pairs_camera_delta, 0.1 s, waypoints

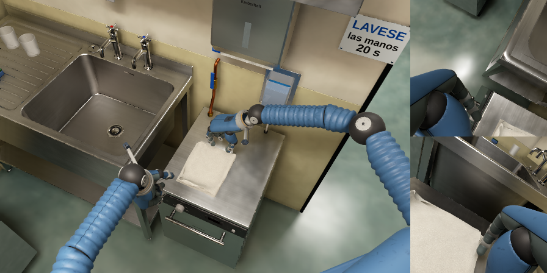R 74 43 1597, -1 61 79, -88 -38 28, 33, tips 26 34 198, 28 115 200, 10 70 120, -18 65 107. L -162 179 1327, 57 -8 82, 57 -67 -47, 21, tips 27 -42 198, 29 -108 200, 10 -70 120, -18 -65 106. Camera 1335, 2 -60 -80

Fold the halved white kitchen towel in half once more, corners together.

R: position x=+0 y=+1 z=+1 rotation rx=+0.1 ry=+0.0 rz=+0.1 grip=-1 thumb thumb_x=+1 thumb_y=-1 thumb_z=+0 index index_x=+0 index_y=+0 index_z=+0 middle middle_x=+1 middle_y=-1 middle_z=+0 ring ring_x=+0 ring_y=+0 ring_z=+0 | L: position x=-1 y=+0 z=+0 grip=+1 thumb thumb_x=-1 thumb_y=-1 thumb_z=+0 index index_x=+0 index_y=+0 index_z=+0 middle middle_x=+1 middle_y=+0 middle_z=+0 ring ring_x=+0 ring_y=+0 ring_z=-1
